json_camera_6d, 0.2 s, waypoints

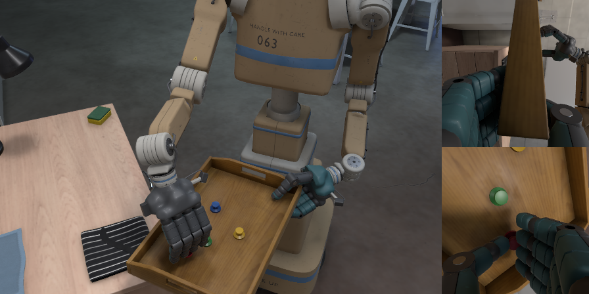R -92 248 1095, 23 92 32, 57 14 -81, 9, tips 0 -23 179, 43 12 183, 14 12 183, -14 12 183, -43 12 183. L 178 155 1314, -91 33 -26, -9 -76 -65, 5, tips 0 14 178, 43 -16 184, 14 -16 184, -14 -16 184, -43 -16 184. Camera 1035, 0 -80 -61
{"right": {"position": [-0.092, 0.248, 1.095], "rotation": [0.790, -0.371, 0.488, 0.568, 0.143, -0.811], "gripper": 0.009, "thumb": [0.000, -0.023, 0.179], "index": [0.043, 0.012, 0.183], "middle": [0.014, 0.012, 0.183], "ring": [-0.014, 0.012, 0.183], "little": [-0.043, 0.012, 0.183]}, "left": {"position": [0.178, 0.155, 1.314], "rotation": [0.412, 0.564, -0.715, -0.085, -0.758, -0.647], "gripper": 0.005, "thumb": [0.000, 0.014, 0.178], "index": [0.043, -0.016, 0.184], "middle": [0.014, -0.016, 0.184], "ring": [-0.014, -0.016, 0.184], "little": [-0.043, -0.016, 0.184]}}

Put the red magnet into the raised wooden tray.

{"right": {"position": [-0.089, 0.256, 1.098], "rotation": [0.787, -0.370, 0.494, 0.578, 0.162, -0.800], "gripper": 0.000, "thumb": [0.000, -0.004, 0.172], "index": [0.043, 0.004, 0.180], "middle": [0.014, 0.004, 0.180], "ring": [-0.014, 0.004, 0.180], "little": [-0.043, 0.004, 0.180]}, "left": {"position": [0.177, 0.151, 1.312], "rotation": [0.405, 0.555, -0.726, -0.035, -0.785, -0.619], "gripper": 0.000, "thumb": [0.000, 0.007, 0.175], "index": [0.043, 0.000, 0.177], "middle": [0.014, -0.001, 0.178], "ring": [-0.014, -0.002, 0.178], "little": [-0.043, -0.002, 0.178]}}
